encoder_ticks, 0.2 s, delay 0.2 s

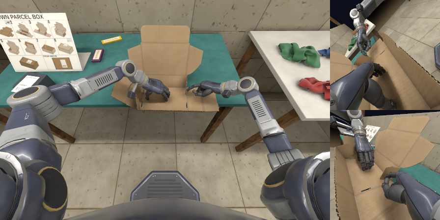R joints 58 44 -69 78 86 -63 -34, 528 -169 807, -7 44 -90, 77 59 23, 0, tips 33 78 95, 29 108 122, 5 40 64, -10 38 59, -22 37 55. L joints 30 72 -94 70 104 -54 -64, 529 42 796, 11 -1 -99, 3 100 -1, 84, tips 15 3 124, 21 -97 125, 4 -95 125, -12 -98 122, -28 -97 106. Torso joints 521. Base. Head 0 58. Camera 99 0 1368, 53 0 -85, 0 -100 0
2707,2545,1266,2931,3027,1329,1667,0,33,78,95,29,108,122,5,40,64,-10,38,59,-22,37,55,2391,2863,979,2845,3234,1432,1320,84,15,3,124,21,-97,125,4,-95,125,-12,-98,122,-28,-97,106,521,0,0,2048,2048,2707

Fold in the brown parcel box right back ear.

2636,2554,1277,2886,3028,1359,1592,0,33,78,95,29,110,121,5,40,64,-10,37,60,-21,37,55,2386,2853,973,2832,3229,1437,1312,70,15,0,124,21,-94,126,4,-95,125,-12,-98,122,-28,-98,106,520,0,0,2048,2046,2707
